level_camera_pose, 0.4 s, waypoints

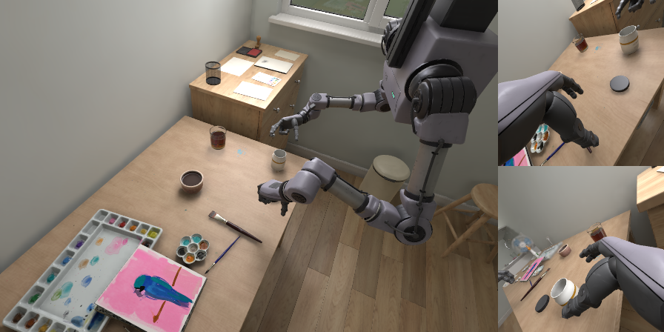R 221 790 991, -25 33 -91, -96 0 26, 96, tips 14 -10 123, 26 104 125, 5 104 125, -11 40 66, -27 38 59. L 138 760 576, 0 100 1, 63 0 -77, 85, tips 15 3 124, 25 -96 126, 5 -97 125, -11 -40 66, -27 -38 59. Base. Camera 902, 5 71 70, 100 -7 0
R555698498475533409404500526096t500500500i500500500m500500500r500500500l500500500 L534690394500600501563500423085t500500500i500500500m500500500r500500500l500500500 B500500500

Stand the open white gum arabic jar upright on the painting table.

done
